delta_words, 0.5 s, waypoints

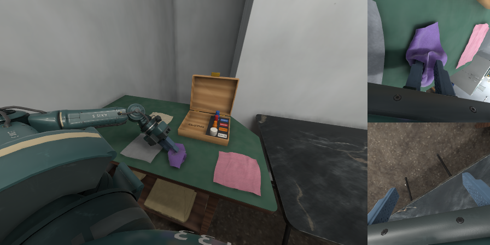R 532 230 -90, 0 100 0, -75 0 66, 110. L -42 386 346, 66 71 -23, 67 -70 -23, 19. Base. Head 41 35. Camera 411, 0 58 81, 100 0 0

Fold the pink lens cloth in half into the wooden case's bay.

R right 0 L left 6 up 11 away 2 tipaway 0 open 2 B500500500
